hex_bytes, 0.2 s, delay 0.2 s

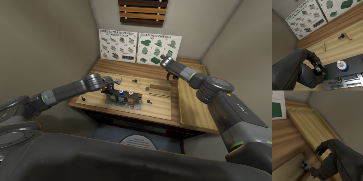R 298 573 523, 1 100 2, 97 -2 23, 43, tips 15 18 124, 23 76 126, 7 76 126, -10 40 66, -21 39 59. L -175 515 372, 3 100 1, 6 1 -100, 27, tips 15 -24 124, 24 -67 125, 6 -66 125, -10 -43 56, -22 -42 51. Base. Camera 689, 0 82 57, 100 0 0

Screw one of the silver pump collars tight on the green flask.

8008008008008008008CD800800800800800800800800800800800800800800800801801825800800800DE6800800800800800800800800800800800800800800800800800800
